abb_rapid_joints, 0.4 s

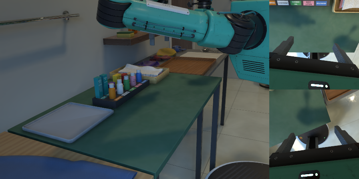R joints 110 26 -85 118 -69 93 -97, 422 -38 1000, 1 1 -100, 16 -99 -1, 110. L joints 117 59 -94 125 112 -97 82, 433 250 1000, 1 0 -100, 25 -97 1, 110. Torso joints 494. Base. Camera -414 1023 1173, 76 -55 -33, -60 -80 -6
T_ROB_R: MoveAbsJ [109.6,26.3,-85.0,117.6,-68.7,93.2,-96.7], vmax, fine, tool0;
T_ROB_R: g_MoveTo 110.0;
T_ROB_L: MoveAbsJ [116.6,58.8,-93.5,125.5,111.7,-97.1,82.2], vmax, fine, tool0;
T_ROB_L: g_MoveTo 110.0;
Set_torso [494.0];
Set_base [0.0,0.0,0.0];

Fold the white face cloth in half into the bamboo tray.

T_ROB_R: MoveAbsJ [109.8,27.2,-84.7,118.5,-68.1,93.6,-96.4], vmax, fine, tool0;
T_ROB_L: MoveAbsJ [117.1,59.6,-93.2,126.7,112.9,-98.2,82.8], vmax, fine, tool0;
